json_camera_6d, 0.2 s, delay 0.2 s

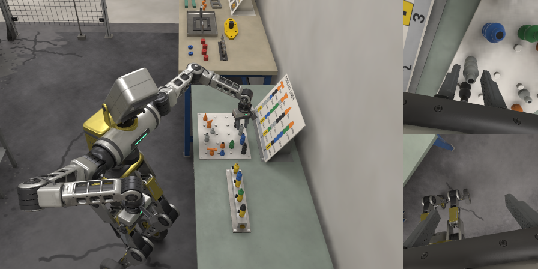R -215 311 1247, -3 72 70, -50 59 -63, 110. L 217 -44 2013, -3 72 70, -96 18 -23, 36. Base. Camera 2193, 3 -72 -70
{"right": {"position": [-0.215, 0.311, 1.247], "rotation": [0.863, 0.373, -0.341, -0.504, 0.590, -0.631], "gripper": 0.110}, "left": {"position": [0.217, -0.044, 2.013], "rotation": [0.293, 0.674, -0.678, -0.955, 0.183, -0.232], "gripper": 0.036}, "base": [0.000, 0.000, 0.000]}

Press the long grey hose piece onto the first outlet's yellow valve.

{"right": {"position": [-0.215, 0.311, 1.247], "rotation": [0.863, 0.373, -0.340, -0.504, 0.590, -0.631], "gripper": 0.110}, "left": {"position": [0.217, -0.026, 2.030], "rotation": [0.294, 0.673, -0.679, -0.955, 0.185, -0.230], "gripper": 0.036}, "base": [0.000, 0.000, 0.000]}
